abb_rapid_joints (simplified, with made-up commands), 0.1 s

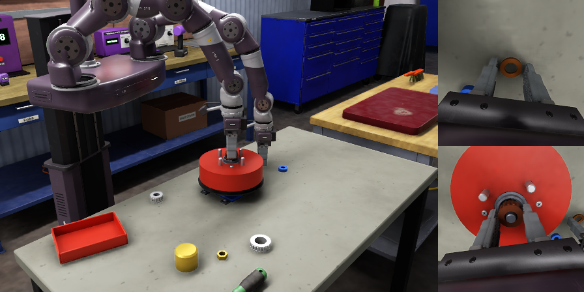R joints -33 49 30 73 0 28 8, 433 50 136, -1 0 -100, -42 91 0, 40. L joints 13 68 31 64 0 17 12, 466 280 13, 1 0 -100, -42 91 0, 43. Torso joints 911. Base. Camera 869 -1058 668, -36 84 -40, 92 39 -1
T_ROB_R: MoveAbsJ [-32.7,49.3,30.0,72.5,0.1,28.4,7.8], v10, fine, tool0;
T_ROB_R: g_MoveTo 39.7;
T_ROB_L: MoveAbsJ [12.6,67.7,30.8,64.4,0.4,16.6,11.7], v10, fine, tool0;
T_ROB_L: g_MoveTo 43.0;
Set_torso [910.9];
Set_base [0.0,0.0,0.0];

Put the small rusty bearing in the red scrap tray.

T_ROB_R: MoveAbsJ [-32.7,49.1,30.0,72.7,0.1,28.5,7.8], v20, fine, tool0;
T_ROB_R: g_MoveTo 0.0;
T_ROB_L: MoveAbsJ [12.6,67.9,30.7,64.3,0.5,16.7,11.7], v10, fine, tool0;
T_ROB_L: g_MoveTo 48.3;
Set_base [0.1,0.0,0.0];
